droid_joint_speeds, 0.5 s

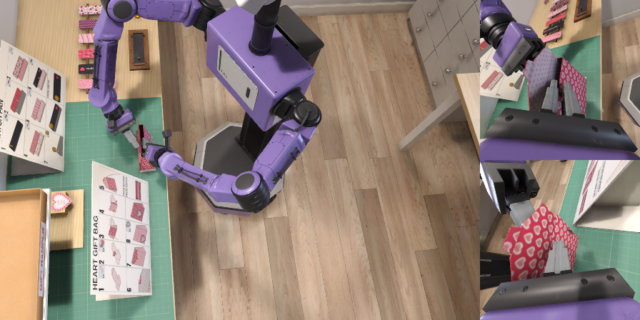R joints 120 22 12 99 51 -47 72, 479 -121 130, -4 73 -68, 97 -14 -21, 0. L joints 98 22 51 101 11 -12 33, 446 -93 146, 2 -82 -57, -70 40 -60, 13. Torso joints 826. Base. Camera 674 524 1638, -29 -23 -93, -78 62 9

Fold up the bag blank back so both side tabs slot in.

[0.00, 0.00, 0.00, 0.00, 0.00, 0.00, 0.00, 1.00, -0.03, -0.01, 0.02, -0.03, 0.00, 0.00, -0.03, 0.86, 0.000, 0.000, 0.000, 0.000]
